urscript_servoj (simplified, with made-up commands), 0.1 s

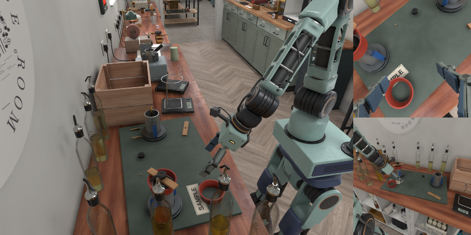R joints -27 7 3 129 -47 34 -90, 460 114 113, 46 -20 -86, -40 -92 0, 113. Torso joints 444. Base. Camera 629 699 691, -10 -83 -56, -99 15 -3
servoj([-0.4691, 0.1234, 0.0483, 2.2474, -0.8169, 0.5977, -1.5686])
rq_move(46)
set_torso([0.444])
set_base([0.000, 0.000, 0.0000])

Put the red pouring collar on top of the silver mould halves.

servoj([-0.5653, 0.1416, 0.0832, 2.3122, -1.0085, 0.5609, -1.3630])
